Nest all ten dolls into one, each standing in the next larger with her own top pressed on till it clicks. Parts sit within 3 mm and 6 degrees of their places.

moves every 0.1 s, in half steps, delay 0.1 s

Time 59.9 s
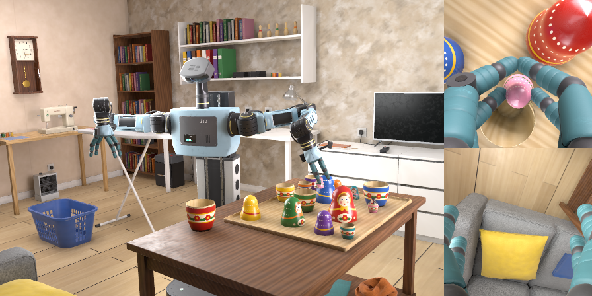C510 R363588742500600500592500462112t519434631i519566631m481566631r481434631e348560812 L599610683540592494484500401000t519506631i519493631m481481631r481521631e594553761

L642510491
L636512492498506496500
L626512491498506496500
L600516493498506496500
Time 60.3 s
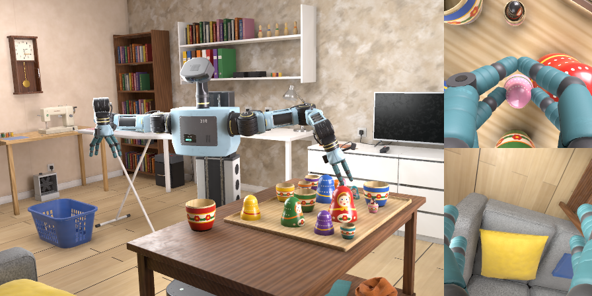C510 R363588742500600500592500462112t519434631i519566631m481566631r481434631e348560812 L621612681539592492480500402000t519506631i519493631m481481631r481521631e594553762

L572518494
L542514498
L520508500500502498500
hold
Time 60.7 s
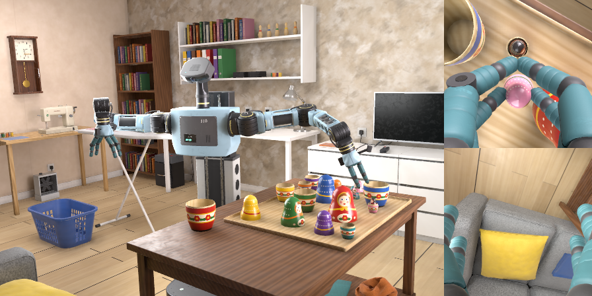C510 R363588742500600500592500462112t519434631i519566631m481566631r481434631e348560812 L635615680540591491478500402000t519506631i519493631m481481631r481521631e594554759

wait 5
L498498502
hold
hold
L498498502
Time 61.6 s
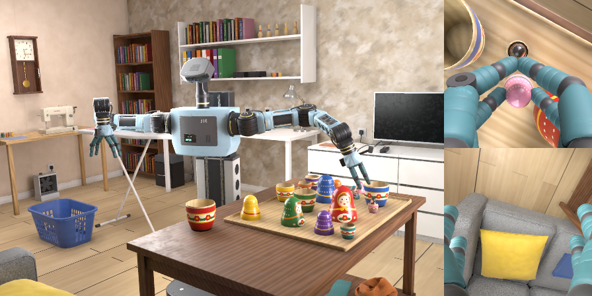C510 R363588742500600500592500462112t519434631i519566631m481566631r481434631e348560812 L636615680540591491477500403000t519506631i519493631m481481631r481521631e594554759

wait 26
L518498498
L538498494
L561502490498500500500
L573510486e498520462
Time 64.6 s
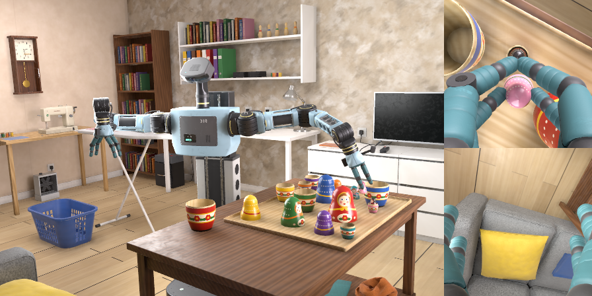C510 R363588742500600500592500462112t519434631i519566631m481566631r481434631e348560812 L639615679540591491477500403000t519506631i519493631m481481631r481521631e594554757

L563530489
L544546493
L522552498
L510546501
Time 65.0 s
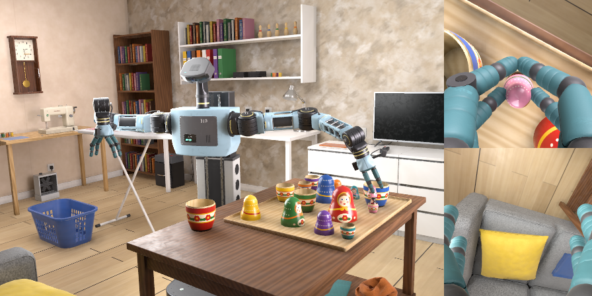C510 R363588742500600500592500462112t519434631i519566631m481566631r481434631e348560812 L648620677539591490477499403000t519506631i519493631m481481631r481521631e594557751

L502530502
hold
L498504502
hold
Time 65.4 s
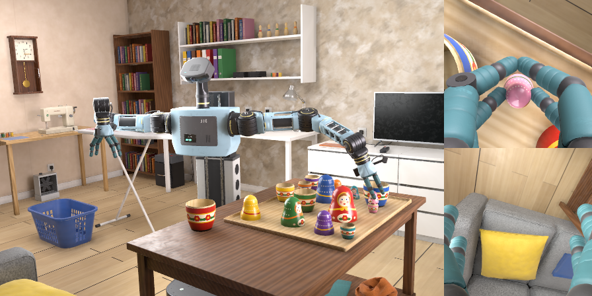C510 R363588742500600500592500462112t519434631i519566631m481566631r481434631e348560812 L649625677540591490477499403000t519506631i519493631m481481631r481521631e594558750

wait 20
L500502502t500496498i500507497m500509497r500491497
L498504504t500493497i500511495m500514495r500486496
L498508504t500491496i500514493m500517494r500483494
L498508504t500491496i500514493
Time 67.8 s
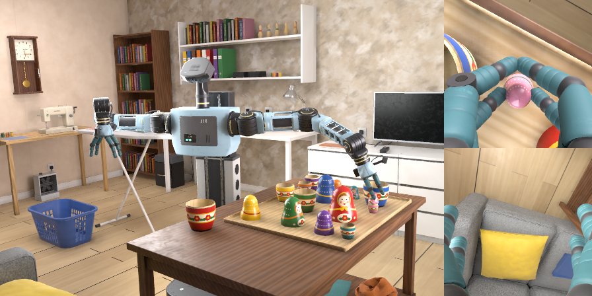C510 R363588742500600500592500462112t519434631i519566631m481566631r481434631e348560812 L649626677540591490477499403000t519505630i519493631m481481631r481520631e594558750

L500508502
L500508500
L500508500
L500508502
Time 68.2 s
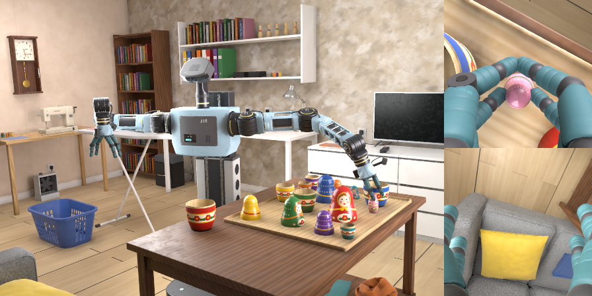C510 R363588742500600500592500462112t519434631i519566631m481566631r481434631e348560812 L649627677540591490477499403000t519505630i519494631m481481631r481520631e594558749

hold
L500504502
L500504502
hold
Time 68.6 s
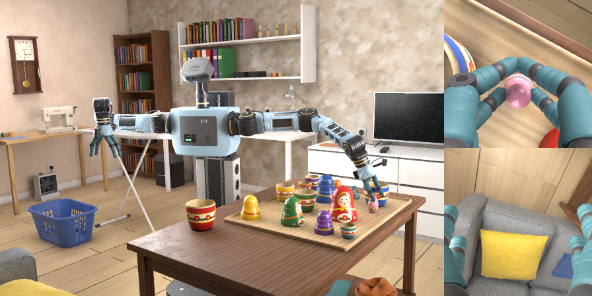C510 R363588742500600500592500462112t519434631i519566631m481566631r481434631e348560812 L649628677540591490477499403000t519505630i519494631m481481631r481520631e594558749

hold
L500496502t500493497i500511495m500514495r500486496
L500490502t500494498i500510496m500512496r500488497
L500476500t500495498i500508496m500511496r500489497
L496460498t500496498i500508497m500510497r500490497
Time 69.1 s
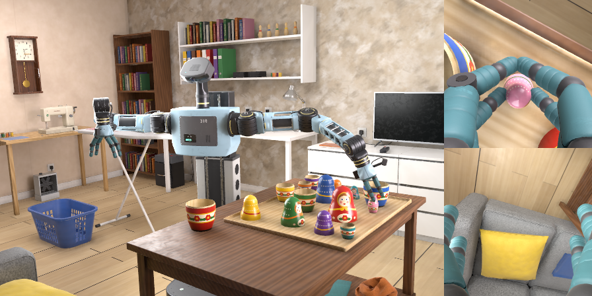C510 R363588742500600500592500462112t519434631i519566631m481566631r481434631e348560812 L649627677540591490477499403000t519505631i519493631m481481631r481520631e594558749

L485438490t500496498i500507497m500509497r500491497
L474422479
L458410464i500506497m500508497e499500488
L446406449t500496499m500508498r500492498
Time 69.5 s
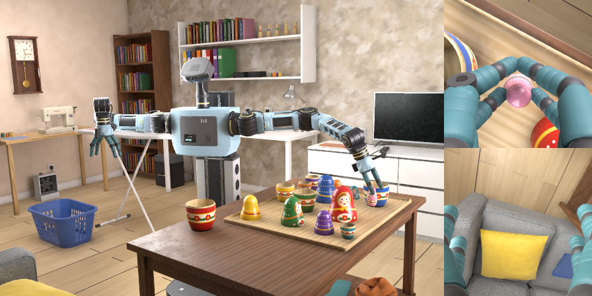C510 R363588742500600500592500462112t519434631i519566631m481566631r481434631e348560812 L646618675540591490477499403000t519505631i519493631m481481631r481520631e594557750

L437406440
L433408435t500497499m500508498
L433416437502500500500i500506498
L438424442
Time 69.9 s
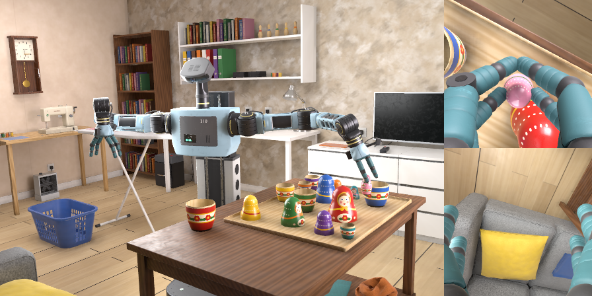C510 R363588742500600500592500462112t519434631i519566631m481566631r481434631e348560812 L637604666540591490477499403000t519505631i519493631m481481631r481521632e593557745

L449438453
L460454466
L476472480
hold
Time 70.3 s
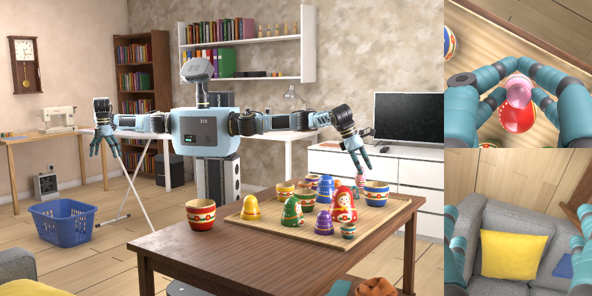C510 R363588742500600500592500462112t519434631i519566631m481566631r481434631e348560812 L629594658540591491477500403000t519505631i519493631m481481631r481521632e590559737

hold
L498496500
Lm500507498
hold
L498498502
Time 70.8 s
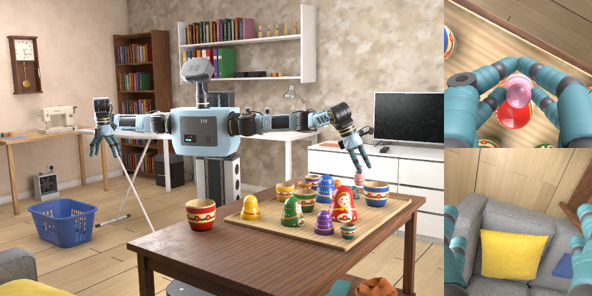C510 R363588742500600500592500462112t519434631i519566631m481566631r481434631e348560812 L628593657540591491477500403000t519505631i519493631m481481631r481521632e590559735

B504500496
B515498485
B529496471
B541495460
